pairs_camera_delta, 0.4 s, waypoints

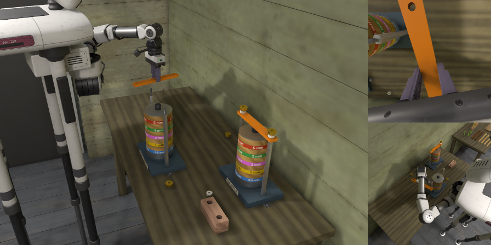R -134 -213 1602, 0 87 49, -54 -41 73, 30. Base. Camera 1673, 0 -87 -49

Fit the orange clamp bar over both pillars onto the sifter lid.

position x=+7 y=+6 z=-78 rotation rx=-0.3 ry=-23.6 rz=-12.9 grip=-30 | base forward=+0 left=+0 turn_left=+0.0
